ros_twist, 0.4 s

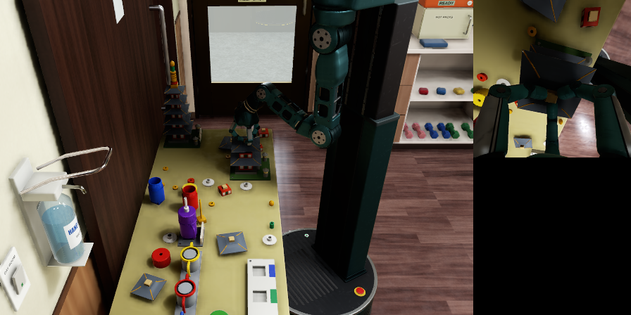R 226 -261 857, 1 -1 -100, -71 71 -1, 17, tips 0 -17 136, 16 9 136, -13 8 136. Base. Camera 951 1019 1808, -39 -72 -57, -88 48 -1

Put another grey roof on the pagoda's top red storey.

twist: {linear: {x: 0.000, y: 0.000, z: -0.034}, angular: {x: 0.00, y: 0.00, z: 0.00}}
gripper: {position: 0.003}
thumb: {thumb_x: 0.000, thumb_y: 0.000, thumb_z: 0.000}
index: {index_x: 0.000, index_y: 0.000, index_z: 0.000}
middle: {middle_x: 0.000, middle_y: 0.000, middle_z: 0.000}
cmd_vel: {linear: {x: 0.000, y: 0.000}, angular: {z: 0.000}}
